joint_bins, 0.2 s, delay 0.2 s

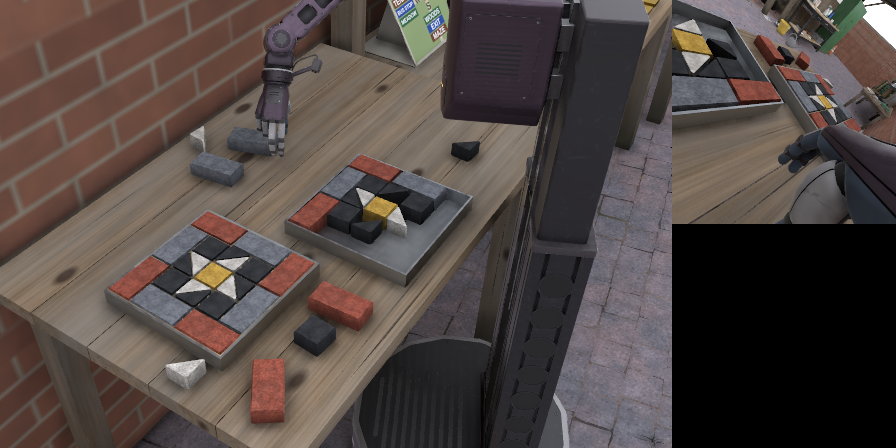R joints 75 51 -108 91 120 -42 -74, 443 -155 80, 0 0 -100, -1 100 0, 64, tips 12 1 105, 20 77 106, 5 78 105, -9 34 55, -18 33 50. Torso joints 762. Base. Camera 134 1152 1002, 11 -75 -65, -99 -15 0

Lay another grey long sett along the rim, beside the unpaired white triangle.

119 119 140 89 139 113 109 202 128 128 128 128 128 128 128 128 128 128 128 128 128 128 128 128 128 128 128
